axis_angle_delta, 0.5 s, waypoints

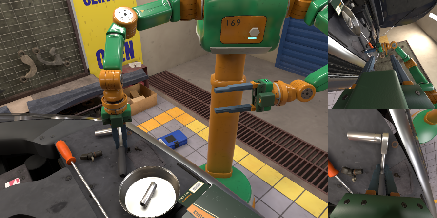R 389 -369 845, 2 -3 -100, -29 96 -4, 12. L 364 -79 1001, 22 -98 -2, -17 -6 98, 48. Camera 941 -138 1372, -81 -13 -57, -12 99 -5

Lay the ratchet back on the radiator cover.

right position: 0.0 0.0 0.2; rotation: 0.73 0.68 -0.04 0.1; gripper: 2.8
left position: 0.0 0.0 0.0
